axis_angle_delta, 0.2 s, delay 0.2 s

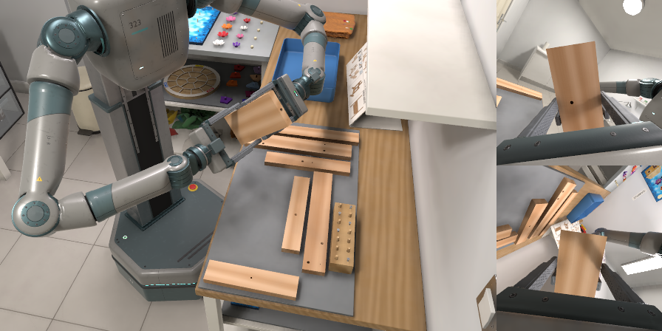R 423 61 1029, 0 100 0, -70 0 71, 108. L 455 71 1060, -1 -100 0, -71 1 71, 100. Base. Camera 1085 -628 1818, -49 51 -71, 73 68 -1

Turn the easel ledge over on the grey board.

right position: 0.0 -1.8 0.0; rotation: -0.74 -0.66 0.08 0.4; gripper: 12.0
left position: -0.1 0.6 0.0; rotation: 0.77 -0.57 0.29 0.2; gripper: 9.0
base: 0.0 0.0 0.0
